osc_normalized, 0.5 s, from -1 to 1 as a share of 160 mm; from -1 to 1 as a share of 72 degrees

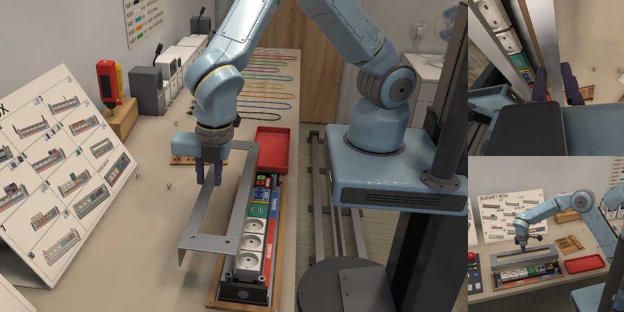R 442 401 978, 1 0 -100, 100 -3 1, 22. Base. Camera 332 1052 1405, 10 -86 -50, -99 -12 1

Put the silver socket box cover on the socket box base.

[-0.323, -0.024, -0.160, 0.000, 0.000, 0.000, 1.00, 0.000, 0.000, 0.000]
